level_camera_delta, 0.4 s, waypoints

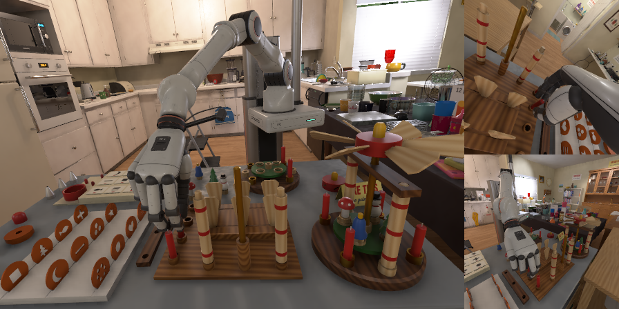R -144 300 433, 0 100 -5, -19 -5 -98, 25, tips 21 44 177, 33 89 178, 9 90 178, -14 57 94, -30 56 84. Base. Camera 371, -3 35 94, 100 8 0

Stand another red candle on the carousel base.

R500500500500500500485t500508500i500491500m500493500r500501499l500500500
